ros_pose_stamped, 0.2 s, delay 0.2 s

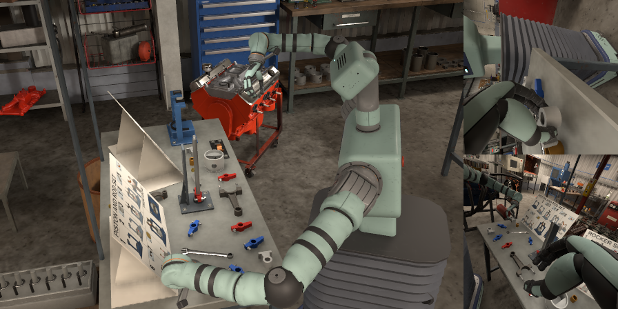R 454 -338 338, -39 27 -88, 57 82 0, 25, tips 13 20 105, 20 58 105, 6 58 106. L 439 331 43, 30 -48 -83, 85 53 0, 23, tips 12 -20 104, 20 -56 105, 6 -53 105. Base. Camera 89 1233 1074, 24 -81 -53, -96 -28 -2
right_pose: {position: {x: 0.4541, y: -0.3377, z: 0.3376}, orientation: {x: -0.290, y: -0.925, z: -0.072, w: 0.233}}
right_gripper: {position: 0.0253}
right_thumb: {thumb_x: 0.0127, thumb_y: 0.0201, thumb_z: 0.1045}
right_index: {index_x: 0.0200, index_y: 0.0579, index_z: 0.1052}
right_middle: {middle_x: 0.0056, middle_y: 0.0581, middle_z: 0.1058}
left_pose: {position: {x: 0.4389, y: 0.3308, z: 0.0427}, orientation: {x: 0.463, y: 0.836, z: -0.141, w: 0.258}}
left_gripper: {position: 0.0225}
left_thumb: {thumb_x: 0.0125, thumb_y: -0.0198, thumb_z: 0.1042}
left_index: {index_x: 0.0199, index_y: -0.0563, index_z: 0.1054}
left_middle: {middle_x: 0.0056, middle_y: -0.0535, middle_z: 0.1049}
base: {forward: 0.0000, left: 0.0000, turn_left: 0.000}

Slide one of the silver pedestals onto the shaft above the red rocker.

right_pose: {position: {x: 0.4541, y: -0.3379, z: 0.3375}, orientation: {x: -0.290, y: -0.925, z: -0.073, w: 0.233}}
right_gripper: {position: 0.0256}
right_thumb: {thumb_x: 0.0129, thumb_y: 0.0202, thumb_z: 0.1046}
right_index: {index_x: 0.0200, index_y: 0.0586, index_z: 0.1052}
left_pose: {position: {x: 0.4388, y: 0.3308, z: 0.0707}, orientation: {x: 0.463, y: 0.836, z: -0.143, w: 0.259}}
left_gripper: {position: 0.0051}
left_thumb: {thumb_x: 0.0143, thumb_y: -0.0378, thumb_z: 0.0992}
left_index: {index_x: 0.0190, index_y: -0.0462, index_z: 0.1024}
left_middle: {middle_x: 0.0046, middle_y: -0.0464, middle_z: 0.1019}
